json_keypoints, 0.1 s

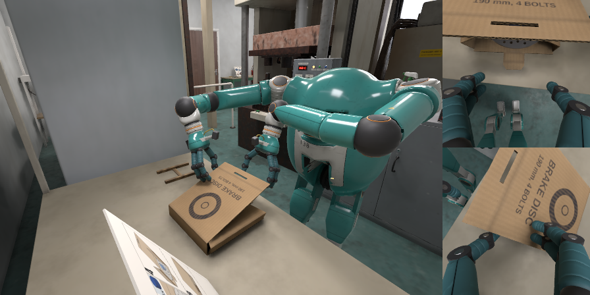R 516 -190 94, -2 43 -90, 92 35 15, 51, tips 0 -36 145, 12 34 147, -12 32 146. L 392 -93 70, 41 -6 -91, -11 -99 2, 104, tips 0 61 146, 12 -60 147, -12 -60 147. Base. Camera 932 314 447, -63 -68 -37, -72 69 -3
{"right": {"points": [518.4, -240.9, 202.0, 483.5, -202.1, 88.2, 549.3, -177.0, 98.9], "thumb": [0.0, -35.5, 145.4], "index": [11.5, 34.1, 146.6], "middle": [-11.5, 31.5, 146.0]}, "left": {"points": [342.8, -85.5, 179.6, 385.6, -154.1, 71.5, 398.8, -31.2, 69.4], "thumb": [0.0, 60.9, 146.0], "index": [11.5, -59.7, 146.8], "middle": [-11.5, -60.0, 147.0]}, "base": [0.0, 0.0, 0.000]}

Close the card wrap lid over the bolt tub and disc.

{"right": {"points": [518.3, -240.1, 199.5, 482.8, -200.5, 86.4, 548.1, -176.5, 96.0], "thumb": [0.0, -34.9, 145.3], "index": [11.5, 33.6, 146.5], "middle": [-11.5, 28.4, 145.7]}, "left": {"points": [344.7, -83.3, 185.1, 380.9, -153.4, 75.6, 394.7, -30.6, 71.3], "thumb": [0.0, 60.5, 146.0], "index": [11.5, -58.7, 146.7], "middle": [-11.5, -60.3, 147.0]}}
